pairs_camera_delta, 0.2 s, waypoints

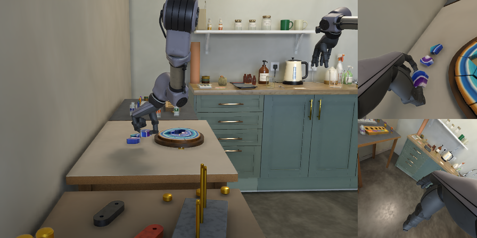R 635 -244 1548, 0 98 20, -4 -20 98, 96, tips 15 -12 123, 26 105 124, 5 106 125, -16 106 122, -40 102 103. L -130 59 1312, -1 98 19, 91 9 -41, 24, tips 15 -20 108, 23 -73 109, 5 -45 63, -12 -42 56, -28 -40 51. Base. Camera 375, 0 -98 -20

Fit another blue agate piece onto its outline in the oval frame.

R: position x=+0 y=+0 z=+0 | L: position x=+25 y=-7 z=+33 rotation rx=+0.5 ry=+14.8 rz=+2.5 grip=-15 thumb thumb_x=+1 thumb_y=-8 thumb_z=-2 index index_x=-1 index_y=+9 index_z=-3 middle middle_x=+0 middle_y=+0 middle_z=+0 ring ring_x=+0 ring_y=+0 ring_z=+0 little little_x=+0 little_y=+0 little_z=+0 | base forward=+0 left=+0 turn_left=+0.0
